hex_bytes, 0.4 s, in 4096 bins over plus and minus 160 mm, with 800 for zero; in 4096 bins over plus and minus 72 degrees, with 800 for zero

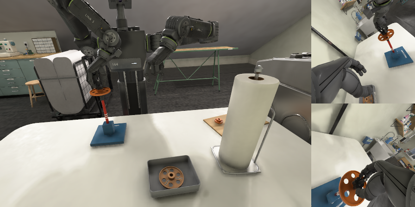R -262 202 608, 0 100 0, -85 0 -53, 25, tips 11 20 104, 21 59 105, 5 57 105, -8 34 50, -18 33 45. L -8 164 542, 0 100 0, 84 0 55, 38, tips 13 -14 105, 20 -64 106, 5 -64 105, -9 -34 56, -18 -32 50. Base. Camera 487, -2 45 89, 100 4 0

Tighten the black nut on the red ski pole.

7AE88B5AB7FE7FD7495F380B76480F7F38858008008B57FF8017FF82A7FD80080C7FD804801800800800864800800800800800800800800800800800800800800800800800800
